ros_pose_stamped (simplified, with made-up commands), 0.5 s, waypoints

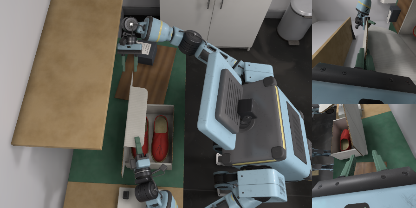R 660 -278 262, 0 77 -64, 100 0 0, 45. L 589 96 317, 25 -97 6, 23 0 -97, 2. Base. Camera 450 458 1465, 5 -42 -91, -100 -5 -4
right_pose: {position: {x: 0.6603, y: -0.2777, z: 0.2619}, orientation: {x: -0.641, y: -0.639, z: -0.301, w: 0.299}}
right_gripper: {position: 0.0451}
left_pose: {position: {x: 0.5888, y: 0.0964, z: 0.3171}, orientation: {x: -0.009, y: 0.686, z: -0.706, w: 0.173}}
left_gripper: {position: 0.0024}
base: {forward: 0.0000, left: 0.0000, turn_left: 0.000}

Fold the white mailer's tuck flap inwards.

right_pose: {position: {x: 0.6601, y: -0.2778, z: 0.2620}, orientation: {x: -0.641, y: -0.639, z: -0.301, w: 0.299}}
left_pose: {position: {x: 0.5940, y: 0.0966, z: 0.3305}, orientation: {x: -0.093, y: 0.700, z: -0.702, w: 0.091}}
left_gripper: {position: 0.0258}
base: {forward: 0.0001, left: -0.0002, turn_left: 0.000}
